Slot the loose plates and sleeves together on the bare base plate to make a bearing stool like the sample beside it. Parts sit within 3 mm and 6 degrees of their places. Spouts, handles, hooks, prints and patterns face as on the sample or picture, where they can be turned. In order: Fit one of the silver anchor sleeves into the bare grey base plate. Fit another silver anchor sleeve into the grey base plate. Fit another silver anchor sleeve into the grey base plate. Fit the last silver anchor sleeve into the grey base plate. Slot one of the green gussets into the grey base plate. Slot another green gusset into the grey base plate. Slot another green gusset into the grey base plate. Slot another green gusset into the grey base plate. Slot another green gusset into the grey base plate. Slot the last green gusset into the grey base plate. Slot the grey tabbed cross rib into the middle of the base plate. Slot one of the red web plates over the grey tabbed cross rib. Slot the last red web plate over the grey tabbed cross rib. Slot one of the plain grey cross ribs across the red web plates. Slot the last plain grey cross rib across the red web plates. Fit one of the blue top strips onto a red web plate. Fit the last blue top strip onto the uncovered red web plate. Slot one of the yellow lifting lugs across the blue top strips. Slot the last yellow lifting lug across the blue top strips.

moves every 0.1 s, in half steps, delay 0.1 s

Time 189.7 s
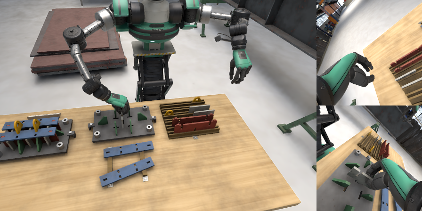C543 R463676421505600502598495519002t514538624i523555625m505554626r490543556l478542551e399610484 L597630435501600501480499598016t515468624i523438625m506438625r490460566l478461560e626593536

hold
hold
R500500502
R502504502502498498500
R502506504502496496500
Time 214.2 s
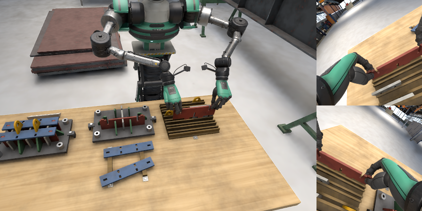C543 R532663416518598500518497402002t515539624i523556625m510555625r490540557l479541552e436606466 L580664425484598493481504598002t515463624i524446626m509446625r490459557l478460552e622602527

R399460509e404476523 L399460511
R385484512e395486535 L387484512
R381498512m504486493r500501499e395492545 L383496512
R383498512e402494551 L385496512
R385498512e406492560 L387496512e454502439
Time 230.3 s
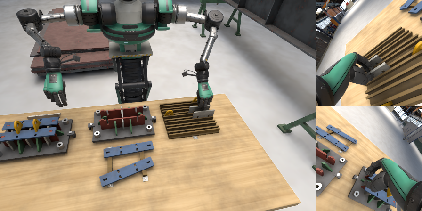C543 R400652411501600500519500402017t515531625i524563625m506563625r490541566l479539559e341595501 L569685446502600497481504598006t515464625i524443626m506443626r490460566l479461560e590600543

Lt500499499i499501499m500501499
Lt501490496i498504498m500504497r500500499l500500499
Lt502480492i498508496m499508495r500500497l500500497
Lt503476490i498511496m499511494l501500497
Lm499511494r500500497
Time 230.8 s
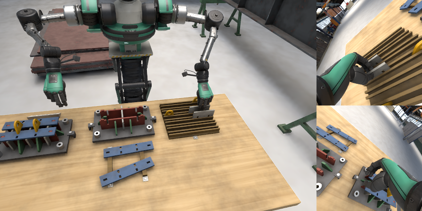C543 R400652411501600500519500402017t515531625i524563625m506563625r490541566l479539559e341595501 L569685446502600497481504598003t515462624i524445625m506445625r490460564l479461558e590600543

Lt502478491r500500497l501499497
L500496500
L500486500r500500497l500500498
L500470500r500500497l500500498
L500442500
L498418500r500499498l500499498
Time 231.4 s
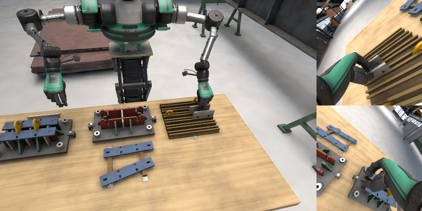C543 R400652411501600501519500402017t515531625i524563625m506563625r490541566l479539559e341595501 L569683446502600497481503598002t515462624i524445625m506445625r490460560l479460554e590600544

L494394500
L488386499
L470404494500508500500i497511495r500499499l500499499
L447434488500520500500
L419464482500530500500
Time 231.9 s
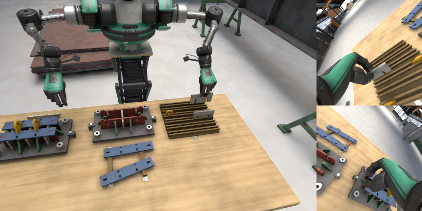C543 R400652411501600500519500402017t515531625i524563625m506563625r490541566l479539559e341595501 L567661445502600496482504598002t515462624i523445625m506445625r490459557l479459552e591596550

L399484479500538500500r499499499l500499499
L387496476500542500500e494498437
L383498476500542500500e489496427
L382496474500542500500e487496425
L381496476500542500500e483500425
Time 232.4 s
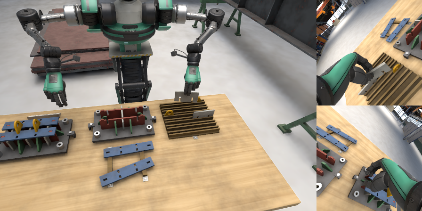C543 R400652411501600500519500402017t515531625i524563625m506563625r490541566l479539559e341595501 L543656440501600496514504599002t515462624i523445625m506445625r490458556l478458551e590595538

L383496476500542502500e477502422
L383496476500542502500e470500418
L383498476500542500500e464502415
L381496476500542500500e456504415
L381496476500542500500e450502416
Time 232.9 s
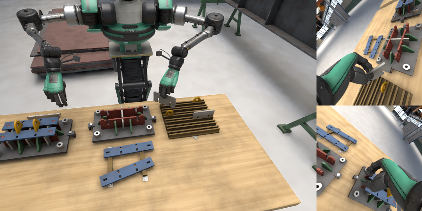C543 R400652411501600500519500402017t515531625i524563625m506563625r490541566l479539559e341595501 L513657433500600497549503587002t515462624i523445625m506445625r490458556l478458551e583595517

L383494476500542502500e442502418
L383496476500542502500e433506419
L383496476500540502500e427508423
L383496476498540500500e419512426
L383496476498542500500e411518432
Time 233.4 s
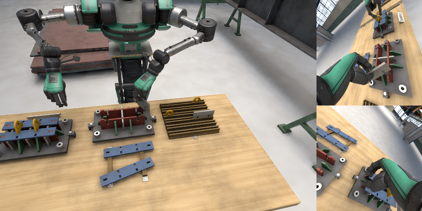C543 R400652411501600500519500402017t515531625i524563625m506563625r490541566l479539559e341595501 L484657427498600498577502564002t515462624i523445625m506445625r490458556l478458551e568597496

L383496476500542500500e404520439
L385498476500542502500e396520445
L401498479500540500500
L421498482498538500500
L437508488498528500500
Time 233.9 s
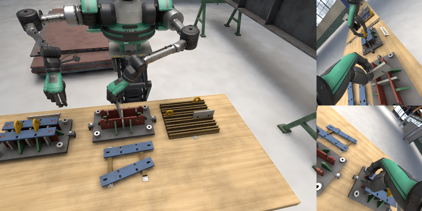C543 R400652411501600501519500402017t515531625i524563625m506563625r490541566l479539559e341596501 L455657421498600500595502532002t515462624i523445625m506445625r490458556l478458551e543602481

L447518490498516502500
L464524494
L482524497
L496514500
hold
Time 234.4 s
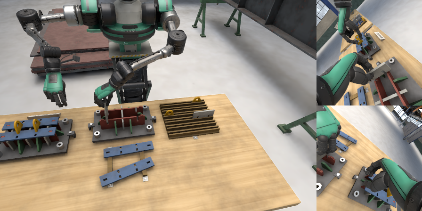C543 R400652411501600501519500402017t515531625i524563625m506563625r490541566l479539559e341595501 L443662418497600500598503519002t515462624i523445625m506445625r490458556l478458551e529607478

hold
hold
Lt501478491i499511496r500499499
hold
hold
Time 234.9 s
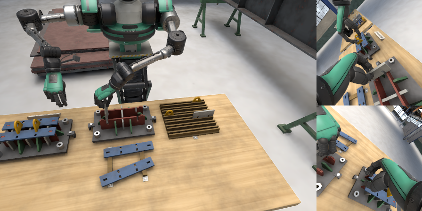C543 R400652411501600501519500402017t515531625i524563625m506563625r490541566l479539559e341595501 L443663418497600499598503519002t515462624i523445625m506445625r490458556l478458551e529607478

L500500504502502500500
L500506506502504500500
L500518506
L500526504
L500530502
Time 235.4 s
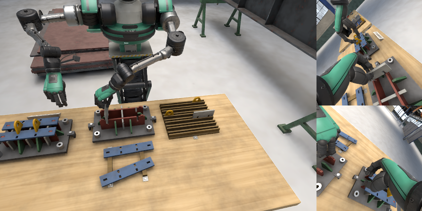C543 R400652411501600501519500402017t515531625i524563625m506563625r490541566l479539559e341595501 L443665419497600500598503517002t515462624i524445625m506445625r490457555l478458551e528609478

L500528502e494510502
L500522500e496506502
L500514500e496504500
L500506502e498504500
hold
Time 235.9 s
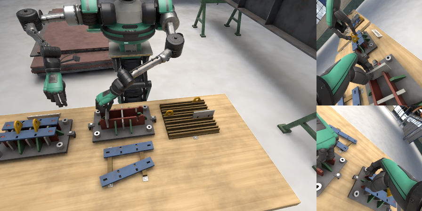C543 R400652411501600501519500402017t515531625i524563625m506563625r490541566l479539559e341595501 L443672419497600500598503517002t515462624i524445625m506445625r490457555l478458551e527612479

hold
hold
hold
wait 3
L502496500502498502500
L502498500502496502500
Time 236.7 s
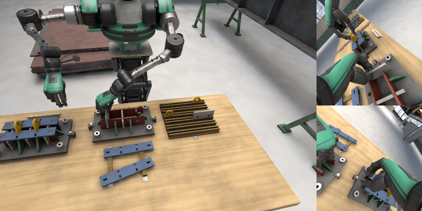C543 R400652411501600501519500402017t515531625i524563625m506563625r490541566l479539559e341595501 L443672419497600500598503517002t515462624i524445625m506445625r490457555l478458551e527611479

L502502500502494502500
L500504500
L500508500
L500508502
L500510502
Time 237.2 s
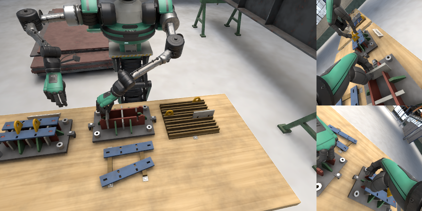C543 R400652411501600501519500402017t515531625i524563625m506563625r490541566l479539559e341595501 L443673419496600501598504520002t515462624i524445625m506445625r490457555l478458551e527612479

L500510502
L502510502
L502508500
L502508500
L500510500
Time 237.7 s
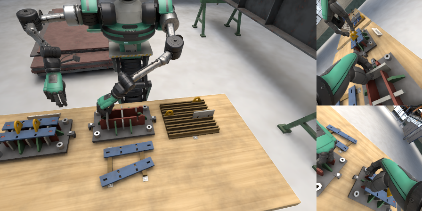C543 R400652411501600501519500402017t515531625i524563625m506563625r490541566l479539559e341595501 L443677419496600501598504520002t515462624i524445625m506445625r490457555l478458551e526615480

L500510502
L500508502t503478491m500510495
L500508500
L500506500
hold
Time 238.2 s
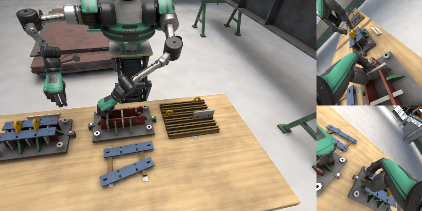C543 R400652411501600501519500402017t515531625i524563625m506563625r490541566l479539559e341595501 L443680419496600501598504520002t515462624i524445625m507445625r490457555l478458551e525616480

hold
hold
Lt501481493i498509496m498508497
Lt501486495i498507497m499506498
Lt500490497i499505498m499504499
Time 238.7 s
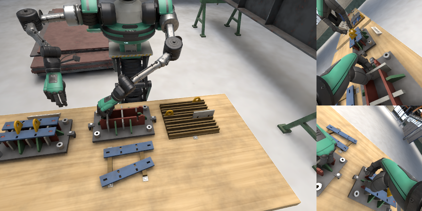C543 R400652411501600500519500402017t515531625i524563625m506563625r490541566l479539559e341595501 L443680419496600501598504520002t515463624i524445625m506445625r490457555l478458551e525616480

Lt501492498i499503499m500502500
Lt500494498i499502499r500500501
Lt500495498m500501500l501501501
Lt500496499i500501500r500501503l501501502
Lt500497499r500501503l501502503
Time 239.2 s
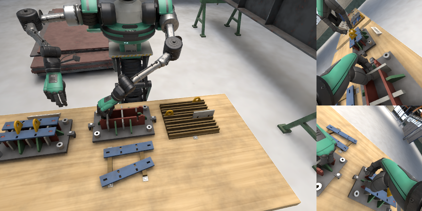C543 R400652411501600500519500402017t515531625i524563625m506563625r490541566l479539559e341595501 L443680419496600501598504520004t515464624i524444625m506445625r490458557l478459552e525616480

Lr500501503l500501503
Lt501497499m500501500r500501503l500501503
Lt501498499r500501503
Li500501499l501501502
Lm499500500r500500502
Lt500498500
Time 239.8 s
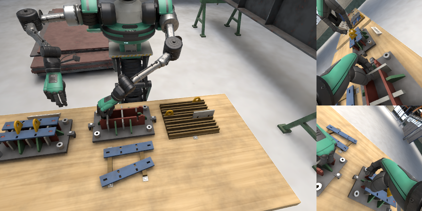C543 R400652411501600500519500402017t515531625i524563625m506563625r490541566l479539559e341595501 L443680419496600501598504520005t515464624i524444625m506445625r490459562l478460556e525616480

Ll500500501
Lm501500500
L502504500m501500500
Lt500499500i500501500
L502502500t500501500i500499500m499500500l500500499
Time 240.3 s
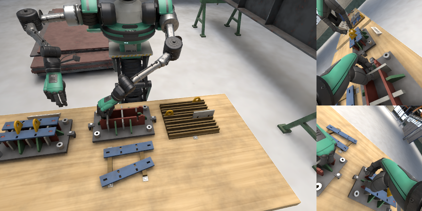C543 R400652411501600500519500402017t515531625i524563625m506563625r490541566l479539559e341595501 L443680419496600501598504520005t515464625i524444625m507444625r490459563l478461557e525616480

Lt500502500m499499500
Lt500502500i500498500m499498500
Lt500503500i500497500m500497501
Lt500504500i500496500m500495501
L500500500m500494501
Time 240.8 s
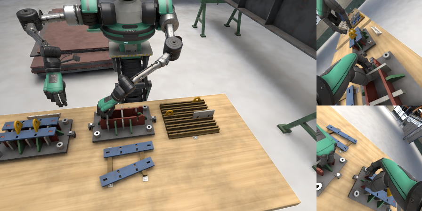C543 R400652411501600500519500402017t515531625i524563625m506563625r490541566l479539559e341595501 L443680419496600501598504520010t515467625i524441625m506443624r490459563l478461556e525616480

hold
Lm500495501
L500492500
L502474500
L512456501500498500500i500499500l501500501e526472496
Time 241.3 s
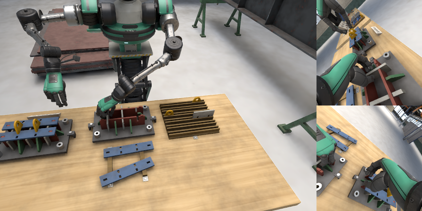C543 R400652411501600500519500402017t515531625i524563625m506563625r490541566l479539559e341595501 L443679419496600501598504520017t515470625i524439625m506437625r490459563l478461556e526615480

L536446504500494500500m500501500r500500502l501500502e552466500
L560454508500486500500e574468507
L578472509500472500500t500499500m501501500l500500502e589472518
L591492512500464500500r500501501e598472529
L605500515502460500500
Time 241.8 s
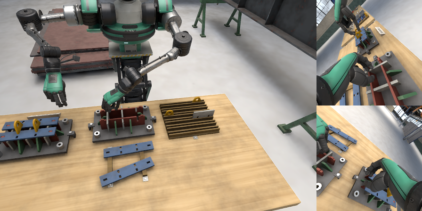C543 R400652411501600500519500402017t515531625i524563625m506563625r490541566l479539559e340595501 L454670420496600500595504530017t515470625i524438625m506437625r490459565l479461559e539609481

L615502516502460500500
L619502514500458500500
L619502516500458500500i499499500
L619502516502458500500e576478561
L619502516502460498500
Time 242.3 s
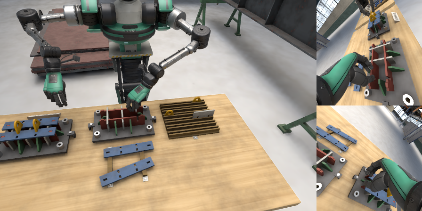C543 R400652411501600500519500402017t515531625i524563625m506563625r490541566l479539559e340595501 L485670424496600498576504565017t515469625i524437625m507437625r490460566l479461559e568603497

L619502514500460498500
L619502514500460498500
L619504514500458500500
L621502514500458500500
L619502516500460498500e537490569
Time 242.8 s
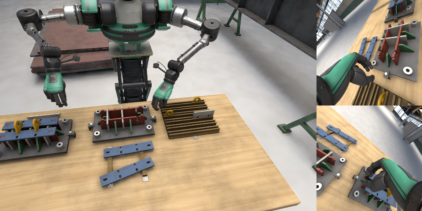C543 R400652411501600500519500402017t515531625i524563625m506563625r490541566l479539559e341595501 L515671428497600497549504587017t515469625i523437625m507437625r490460566l479461559e582601515

L619502516502460498500e530488562
L619502514502460498500e526492562
L619502514500458500500e522496562
L619502514500458500500e516494553
L619504514500458498500
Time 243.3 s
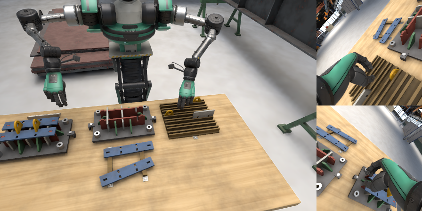C543 R400652411501600501519500402017t515531625i524563625m506563625r490541566l479539559e341596501 L545671432498600496515504599017t515469625i523437625m507437625r490460566l479461559e588599531

L617502514500460498500
L607506513500462498500
L586514510500470498500
L558524508500480498500
L532530504500490500500
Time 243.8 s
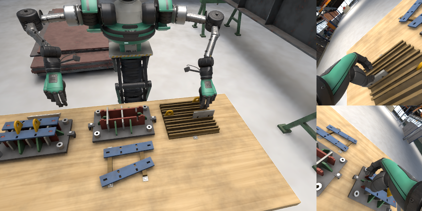C543 R400652411501600500519500402017t515531625i524563625m506563625r490541566l479539559e340595501 L569673435500600496485504599017t515469625i523437625m507437625r490460566l479461559e589599538

L514530501
L504518500
hold
hold
hold
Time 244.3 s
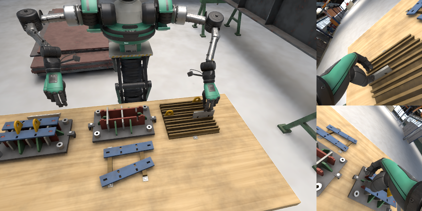C543 R400652411501600500519500402017t515531625i524563625m506563625r490541566l479539559e341595501 L574678435500600496481504598017t515469625i523437625m507437625r490460566l479461559e589600538

hold
L500514500
L500526502500498498500
L500534502
L500530502
L500520500
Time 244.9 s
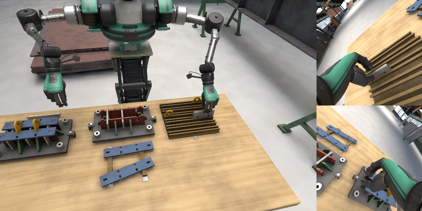C543 R400652411501600500519500402017t515531625i524563625m506563625r490541566l479539559e341595501 L574682435501600496480504598017t515469625i523437625m507437625r490460566l479461559e589601537

hold
L500500500
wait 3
L500500500t500496500i500502500m500502500
L500502500t500494500i500504500m500505500
Lt500494500
